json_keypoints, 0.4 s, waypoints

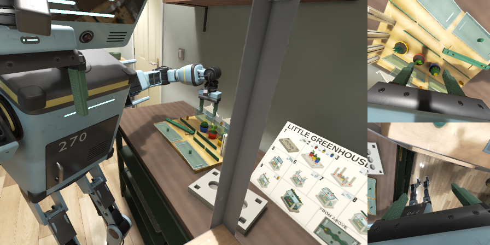R 367 -228 466, 0 0 -100, 0 -100 0, 110. L 291 594 178, 0 0 -100, -99 12 0, 72. Base. Camera 657 -350 600, -43 79 -44, 86 50 7
{"right": {"points": [366.6, -228.1, 586.3, 366.7, -163.1, 466.3, 366.7, -293.1, 466.3]}, "left": {"points": [290.0, 594.7, 297.6, 244.9, 600.1, 177.4, 336.2, 588.7, 177.8]}, "base": [0.0, 0.0, 0.000]}

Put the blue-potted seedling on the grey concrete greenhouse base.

{"right": {"points": [366.6, -228.0, 586.6, 366.7, -163.0, 466.6, 366.7, -293.0, 466.6]}, "left": {"points": [261.0, 655.4, 234.8, 215.6, 655.6, 114.6, 307.6, 655.5, 115.0]}}
